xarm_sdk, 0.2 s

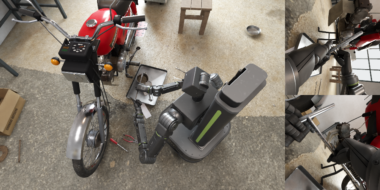R 517 131 237, 62 13 -78, 63 52 58, 0, tips 11 45 99, 18 23 95, 5 39 51, -9 36 47, -18 35 42. L 430 164 250, 28 -84 48, -90 -5 43, 0, tips 46 -84 66, 19 -39 46, 4 -37 44, -10 -36 39, -24 -37 41. Base. Camera -158 515 1551, 40 -26 -88, -65 -76 -7
right.set_servo_cartesian([516.5, 131.4, 237.4, 143.1, 13.9, 119.4])
right.set_gripper_position(0)
right.move_thumb(10.5, 44.9, 98.5)
right.move_index(17.9, 23.5, 94.7)
right.move_middle(5.2, 38.8, 50.7)
right.move_ring(-8.7, 36.1, 46.7)
right.move_little(-18.4, 34.8, 42.3)
left.set_servo_cartesian([430.1, 164.3, 250.3, 42.0, -50.2, 58.8])
left.set_gripper_position(0)
left.move_thumb(45.8, -84.2, 65.7)
left.move_index(18.9, -38.6, 46.3)
left.move_middle(4.1, -37.5, 44.3)
left.move_ring(-10.5, -35.7, 39.2)
left.move_little(-24.3, -36.7, 41.1)
base.move(0.0, 0.0, 0.0)

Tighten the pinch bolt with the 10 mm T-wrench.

right.set_servo_cartesian([519.7, 134.7, 238.6, 143.1, 13.9, 119.4])
right.move_thumb(19.7, 73.8, 77.5)
right.move_index(24.4, 1.1, 69.4)
right.move_middle(5.5, 38.1, 52.5)
right.move_ring(-8.8, 36.3, 46.5)
right.move_little(-18.1, 34.8, 42.2)
left.set_servo_cartesian([433.9, 167.1, 251.1, 42.6, -49.3, 58.1])
left.move_thumb(46.3, -83.8, 65.6)
left.move_index(19.2, -40.1, 46.3)
left.move_middle(4.1, -40.2, 44.1)
left.move_ring(-10.7, -37.9, 38.3)
left.move_little(-25.2, -38.2, 41.2)
